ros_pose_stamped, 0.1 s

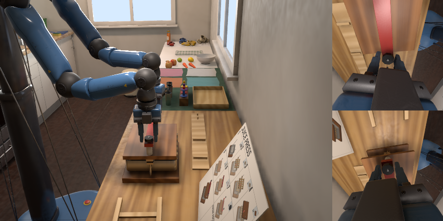R 550 -370 191, 0 0 -100, -100 -2 0, 41. L 553 -126 192, 0 0 -100, -96 29 0, 41. Base. Camera 654 -1320 709, -4 92 -40, 100 3 -3
right_pose: {position: {x: 0.5497, y: -0.3695, z: 0.1914}, orientation: {x: -0.715, y: 0.699, z: 0.002, w: 0.001}}
right_gripper: {position: 0.0406}
left_pose: {position: {x: 0.5527, y: -0.1262, z: 0.1919}, orientation: {x: -0.597, y: 0.802, z: 0.000, w: 0.000}}
left_gripper: {position: 0.0406}
base: {forward: 0.0000, left: 0.0000, turn_left: 0.000}

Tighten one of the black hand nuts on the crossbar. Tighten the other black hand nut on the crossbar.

right_pose: {position: {x: 0.5500, y: -0.3694, z: 0.1912}, orientation: {x: -0.852, y: 0.524, z: 0.003, w: 0.000}}
left_pose: {position: {x: 0.5522, y: -0.1257, z: 0.1925}, orientation: {x: -0.759, y: 0.651, z: 0.000, w: 0.000}}
base: {forward: 0.0001, left: 0.0000, turn_left: 0.000}
